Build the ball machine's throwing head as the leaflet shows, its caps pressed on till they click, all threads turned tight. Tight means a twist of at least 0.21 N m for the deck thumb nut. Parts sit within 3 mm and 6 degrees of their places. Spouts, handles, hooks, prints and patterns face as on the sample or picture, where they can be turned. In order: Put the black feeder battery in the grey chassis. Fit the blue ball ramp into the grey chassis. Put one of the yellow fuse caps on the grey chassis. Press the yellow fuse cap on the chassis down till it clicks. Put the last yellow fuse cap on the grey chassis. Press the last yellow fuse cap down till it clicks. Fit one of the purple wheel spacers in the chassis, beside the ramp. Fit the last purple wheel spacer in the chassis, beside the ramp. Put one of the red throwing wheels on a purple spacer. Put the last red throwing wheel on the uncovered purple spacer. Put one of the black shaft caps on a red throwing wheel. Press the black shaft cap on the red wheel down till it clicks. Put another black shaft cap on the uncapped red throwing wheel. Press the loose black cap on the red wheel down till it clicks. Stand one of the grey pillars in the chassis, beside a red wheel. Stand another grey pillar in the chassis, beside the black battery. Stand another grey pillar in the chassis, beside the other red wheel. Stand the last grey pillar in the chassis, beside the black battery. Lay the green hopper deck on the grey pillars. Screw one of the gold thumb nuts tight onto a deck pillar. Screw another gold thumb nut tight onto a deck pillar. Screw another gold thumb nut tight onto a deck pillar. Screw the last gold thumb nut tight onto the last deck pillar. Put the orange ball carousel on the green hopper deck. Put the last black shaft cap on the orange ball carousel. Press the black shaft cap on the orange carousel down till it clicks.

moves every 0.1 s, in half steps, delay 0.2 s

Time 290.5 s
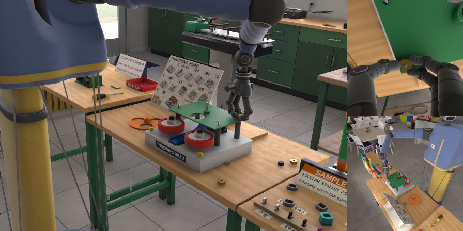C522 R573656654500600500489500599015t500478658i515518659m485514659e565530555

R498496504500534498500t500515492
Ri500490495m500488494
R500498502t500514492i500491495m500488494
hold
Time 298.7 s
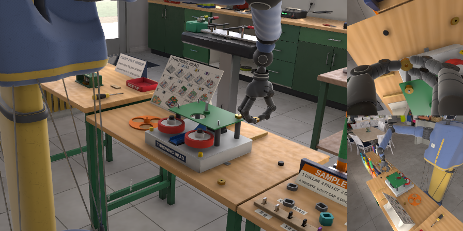C522 R579649631500600501415501448016t500480657i515519660m485518659e558513536

R405486512500434502500e500490502
R406486509500436500500t500511495e498508494
R414494507500442500500e498522492
R430500504500452502500e500526498
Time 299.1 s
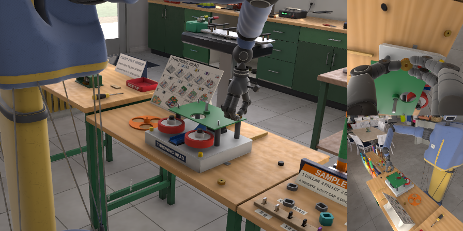C522 R560647633500600501449501414016t500480658i515519660m485518659e558512536

R454506505500468502500e502514504
R474516503500484502500e502514504
R488512501e500508500
hold
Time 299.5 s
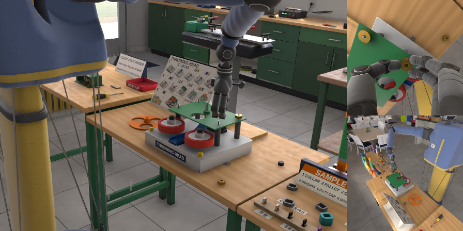C522 R550648634500600500471500404016t500480658i515519660m485517659e559515537

R498496500500500500500t500509496i500490496m500493497
Rt500507497i500492496m500495498
hold
R496498502
